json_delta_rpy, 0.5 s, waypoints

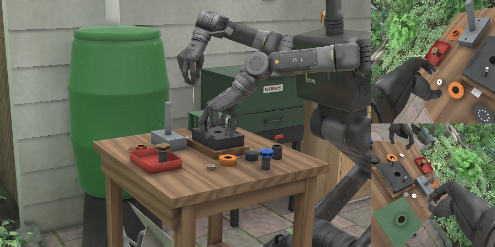R 511 -192 193, 0 0 -100, 90 43 0, 4, tips 15 37 124, 24 54 125, 6 58 124, -10 43 56, -22 41 50. L 620 137 105, 1 0 -100, -91 42 -1, 54, tips 15 -12 124, 24 -81 125, 7 -82 126, -10 -40 66, -22 -40 59. Base. Camera 1423 1340 519, -48 -84 -26, -87 50 1

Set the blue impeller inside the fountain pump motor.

{"right": {"position": {"x": 0.0, "y": 0.6, "z": -0.2}, "grip": 0.00, "thumb": {"thumb_x": 2.0, "thumb_y": 13.8, "thumb_z": -4.8}, "index": {"index_x": -1.9, "index_y": -6.0, "index_z": -2.1}, "middle": {"middle_x": -0.5, "middle_y": -9.9, "middle_z": -4.9}, "ring": {"ring_x": -0.2, "ring_y": -0.2, "ring_z": -0.1}, "little": {"little_x": 0.4, "little_y": 0.0, "little_z": -0.1}}, "left": {"position": {"x": -105.9, "y": 79.4, "z": -16.8}, "rotation": {"roll": 0.1, "pitch": 0.5, "yaw": -0.1}, "thumb": {"thumb_x": 0.1, "thumb_y": 0.4, "thumb_z": 0.0}, "index": {"index_x": 0.5, "index_y": 0.2, "index_z": 0.0}, "middle": {"middle_x": 0.0, "middle_y": 0.1, "middle_z": 0.0}, "ring": {"ring_x": 0.0, "ring_y": 0.0, "ring_z": 0.6}, "little": {"little_x": 1.0, "little_y": 1.0, "little_z": 1.0}}, "base": {"forward": -0.1, "left": 0.0, "turn_left": 0.0}}
